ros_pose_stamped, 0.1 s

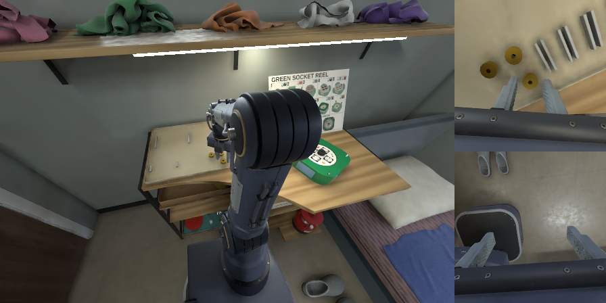R 328 -349 842, 0 0 -100, 0 -100 0, 110. L 54 496 815, 0 0 -100, 84 -55 0, 38. Base. Head 78 47. Camera -13 78 1309, 14 67 -73, 98 -20 0
right_pose: {position: {x: 0.3281, y: -0.3485, z: 0.8418}, orientation: {x: -1.000, y: 0.000, z: 0.001, w: 0.001}}
right_gripper: {position: 0.1100}
left_pose: {position: {x: 0.0539, y: 0.4957, z: 0.8146}, orientation: {x: 0.879, y: 0.477, z: 0.002, w: 0.000}}
left_gripper: {position: 0.0378}
base: {forward: 0.0000, left: 0.0000, turn_left: 0.000}
head: {pan: 1.370, tilt: 0.821}

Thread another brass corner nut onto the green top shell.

right_pose: {position: {x: 0.3283, y: -0.3484, z: 0.8418}, orientation: {x: -1.000, y: 0.000, z: 0.001, w: 0.001}}
left_pose: {position: {x: 0.0542, y: 0.4959, z: 0.8003}, orientation: {x: 0.879, y: 0.476, z: 0.002, w: 0.000}}
base: {forward: 0.0001, left: 0.0000, turn_left: 0.000}
head: {pan: 1.369, tilt: 0.821}
